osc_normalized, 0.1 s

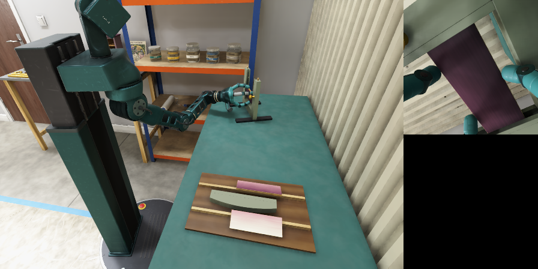R 586 428 116, 99 13 -1, -12 86 -49, 79, tips 0 -48 153, 43 25 152, -40 23 152. Base. Camera 380 -716 637, -5 82 -57, 100 3 -4

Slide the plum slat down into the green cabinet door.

[-0.024, -0.001, -0.001, 0.000, 0.000, 0.000, -0.11, 0.000, 0.000, 0.000, 0.000, 0.000, 0.000, 0.000, 0.000, 0.000, 0.000, 0.000, 0.000]
